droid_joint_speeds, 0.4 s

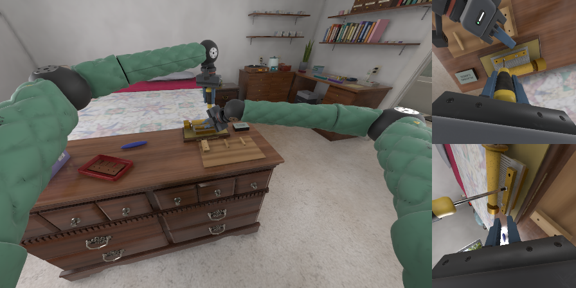R joints 91 45 -92 116 56 -43 -46, 804 -23 113, 60 56 -58, -42 -39 -82, 14. L joints 103 17 -89 77 101 -97 -142, 865 -47 212, 0 0 -100, 39 92 0, 29. Torso joints 450. Base. Head -6 35. Camera 144 -10 462, 81 -8 -58, -10 -100 0

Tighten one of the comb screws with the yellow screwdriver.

[0.00, 0.00, 0.00, 0.00, 0.00, 0.00, 0.00, 0.87, 0.02, -0.01, 0.00, 0.00, 0.01, -0.02, 0.57, 1.00, 0.001, 0.000, 0.000, 0.000, 0.00, 0.00]
